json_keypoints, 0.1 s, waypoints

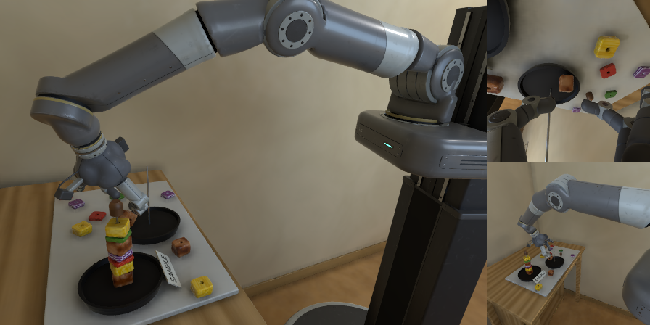R 730 7 88, -19 -43 -88, 79 -60 12, 42, tips 0 -34 158, 30 124 157, 0 31 160, -30 124 157. Base. Camera 548 671 443, -13 -93 -35, -99 11 7
{"arm": {"points": [753.2, 59.1, 194.2, 705.9, 26.1, 84.5, 754.9, -11.2, 92.2], "thumb": [0.0, -34.0, 157.9], "index": [30.3, 124.2, 157.2], "middle": [0.0, 31.3, 160.0], "ring": [-30.3, 124.2, 157.2]}, "base": [0.0, 0.0, 0.000]}

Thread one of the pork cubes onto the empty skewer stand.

{"arm": {"points": [753.4, 59.2, 184.0, 706.2, 26.1, 74.3, 754.9, -11.0, 81.9], "thumb": [0.0, -34.2, 157.9], "index": [30.3, 124.3, 157.1], "middle": [0.0, 31.4, 159.9], "ring": [-30.3, 124.3, 157.1]}, "base": [0.2, 0.0, 0.000]}
